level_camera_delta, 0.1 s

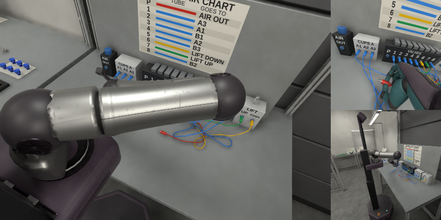R -132 620 591, -30 92 26, 65 0 76, 1, tips 18 35 106, 19 56 107, 7 45 62, -10 43 55, -22 42 51. Base. Camera 1584, 5 76 65, 100 -7 0

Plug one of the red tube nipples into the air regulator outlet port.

R475500526500526500499t502515492i503486491m500500500r500500500l500500500
